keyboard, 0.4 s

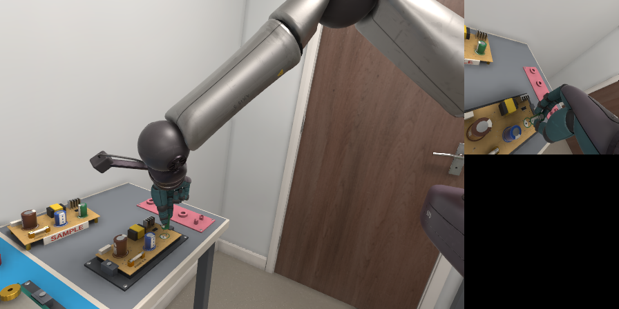R -118 288 467, 4 100 9, -18 -8 98, 8, tips 15 37 123, 23 59 125, 6 61 125, -10 42 56, -22 42 51. Camera 358, 3 26 97, 99 -12 0

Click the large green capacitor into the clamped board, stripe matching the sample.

> f10 s1 i1 q3 x8
